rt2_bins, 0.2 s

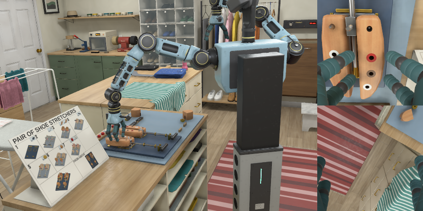R 468 62 1375, 0 0 -100, 0 100 0, 112, tips 19 -66 131, 19 66 131, -19 66 131, -19 -66 131. L 18 698 961, 1 0 -100, -88 47 0, 39, tips 19 27 131, 19 -27 131, -19 -28 131, -19 27 131. Base. Camera -1503 590 1605, 95 -7 -31, -9 -99 -5

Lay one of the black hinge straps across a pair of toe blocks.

0 128 128 128 128 128 128 0 128 128 128 128 128 128 128 128 128 128 128 128 133 120 129 128 128 128 166 128 128 128 128 128 128 128 128 128 128 128 128 128 128 128
